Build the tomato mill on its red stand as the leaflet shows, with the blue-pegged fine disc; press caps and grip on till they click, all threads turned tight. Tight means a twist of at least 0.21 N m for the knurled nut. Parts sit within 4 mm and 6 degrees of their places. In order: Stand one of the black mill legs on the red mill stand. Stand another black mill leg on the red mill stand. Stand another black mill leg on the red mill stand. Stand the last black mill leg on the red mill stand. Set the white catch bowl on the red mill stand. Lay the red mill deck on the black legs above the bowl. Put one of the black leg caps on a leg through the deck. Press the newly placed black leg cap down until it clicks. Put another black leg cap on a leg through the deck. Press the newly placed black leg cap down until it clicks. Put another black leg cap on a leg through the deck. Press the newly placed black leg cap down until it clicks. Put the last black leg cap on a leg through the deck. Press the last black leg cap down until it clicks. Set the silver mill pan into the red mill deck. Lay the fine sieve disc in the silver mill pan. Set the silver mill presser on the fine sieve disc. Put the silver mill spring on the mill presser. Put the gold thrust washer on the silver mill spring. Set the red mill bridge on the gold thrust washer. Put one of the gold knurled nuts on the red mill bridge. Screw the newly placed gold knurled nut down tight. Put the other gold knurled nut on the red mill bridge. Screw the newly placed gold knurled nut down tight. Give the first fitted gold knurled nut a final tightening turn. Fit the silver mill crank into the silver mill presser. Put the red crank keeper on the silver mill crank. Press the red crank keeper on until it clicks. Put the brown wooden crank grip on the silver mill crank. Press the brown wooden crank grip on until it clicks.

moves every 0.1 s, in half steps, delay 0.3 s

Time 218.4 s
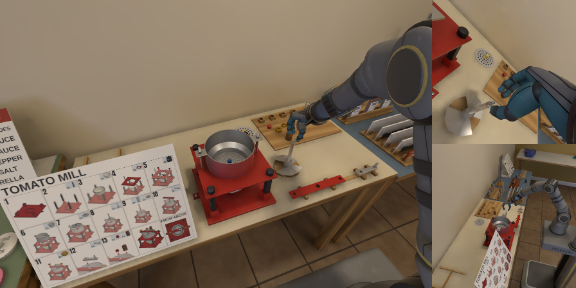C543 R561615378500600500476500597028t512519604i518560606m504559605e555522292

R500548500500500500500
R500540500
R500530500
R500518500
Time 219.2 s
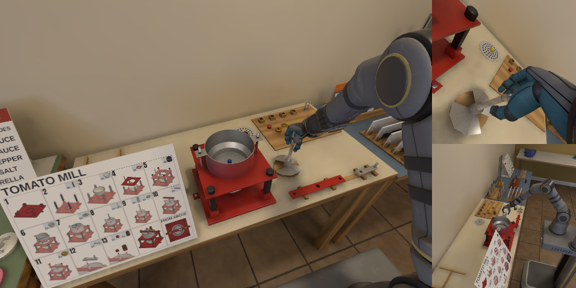C543 R561628378501600500477500597028t512519604i518560606m504559605e557526298

Rt501505500i500495499m500494500
Rt500506501i501495500m499495501
Rt500506501m499495501
Rt501507500i500495500m500495500
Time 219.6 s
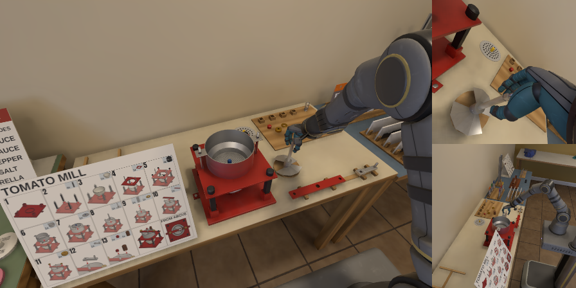C543 R561628378500600500477500597026t512520604i518559606m504558605e558526298

Rt501509500m500494500
Ri499496500m501494499
Rt501505500i499496500
Rt500504499i500496500m500497499
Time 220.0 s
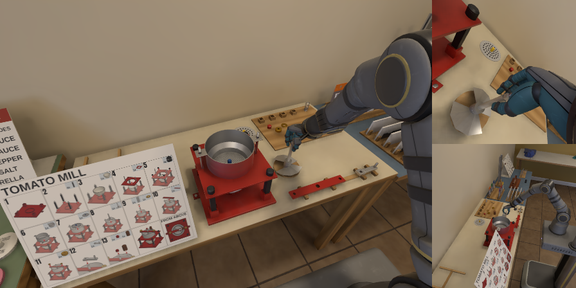C543 R561628378500600500477500597011t513528605i518552606m503551606e558526298

Rt500506498i500495500m500495499
Rm500494499
Rt499508497i500494499m500493498
Rt499509497i499493498
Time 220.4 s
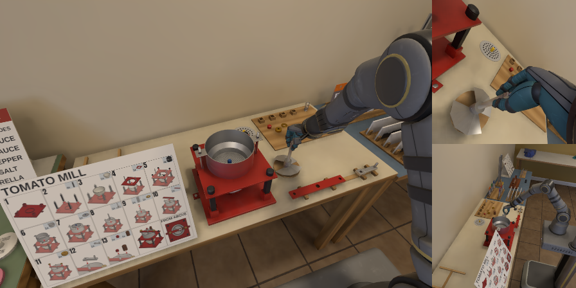C543 R561628378500600500477500597005t514531605i518550606m503548606e558526298

Rt499511496m501495497
Rt499513496m501498498
hold
hold
Rt498502499m500501500
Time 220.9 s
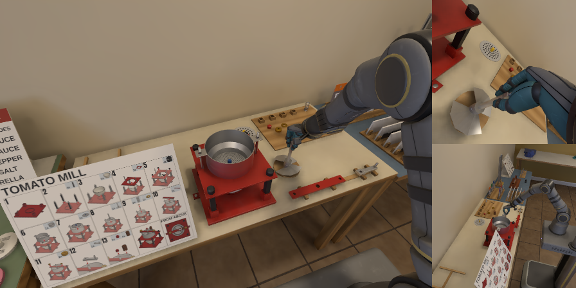C543 R561628378500600500477500597004t513531605i518548606m503545605e558526298

Rt498503499
Rt498504498m500499499
R500500500t499508498
Rt500510497m500497499
